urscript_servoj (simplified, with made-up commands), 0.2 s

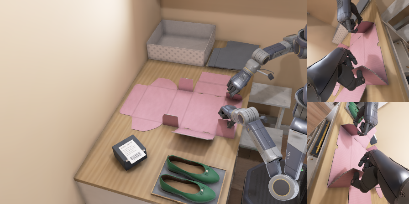R joints 75 59 -103 129 51 -51 -17, 389 -103 867, 37 1 -93, 35 92 15, 10, tips 20 31 103, 17 68 108, 6 44 74, -10 41 66, -21 39 60. L joints 74 50 -98 127 52 -59 -26, 393 94 865, 36 -2 -93, -32 94 -14, 10, tips 20 -31 104, 17 -68 107, 6 -43 74, -10 -40 66, -21 -39 60. Torso joints 515. Base. Camera 288 1150 2009, 30 -66 -69, -94 -33 -9
right: servoj([1.3055, 1.0336, -1.7967, 2.2571, 0.8913, -0.8921, -0.3017])
right: rq_move(229)
right: set_thumb([0.020, 0.031, 0.103])
right: set_index([0.017, 0.068, 0.108])
right: set_middle([0.006, 0.044, 0.074])
right: set_ring([-0.010, 0.041, 0.066])
right: set_little([-0.021, 0.039, 0.060])
left: servoj([1.2855, 0.8644, -1.7077, 2.2239, 0.9095, -1.0328, -0.4520])
left: rq_move(229)
left: set_thumb([0.020, -0.031, 0.104])
left: set_index([0.017, -0.068, 0.107])
left: set_middle([0.006, -0.043, 0.074])
left: set_ring([-0.010, -0.040, 0.066])
left: set_little([-0.021, -0.039, 0.060])
set_torso([0.515])
set_base([0.000, 0.000, 0.0000])

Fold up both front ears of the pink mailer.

right: servoj([1.2771, 0.9382, -1.8845, 2.2159, 0.7362, -0.8726, -0.2677])
right: rq_move(217)
right: set_thumb([0.020, 0.026, 0.108])
right: set_index([0.017, 0.067, 0.108])
right: set_ring([-0.010, 0.041, 0.065])
left: servoj([1.2768, 0.7879, -1.8094, 2.1855, 0.7753, -0.9844, -0.4338])
left: rq_move(220)
left: set_thumb([0.020, -0.027, 0.108])
left: set_index([0.017, -0.067, 0.107])
left: set_middle([0.006, -0.044, 0.074])
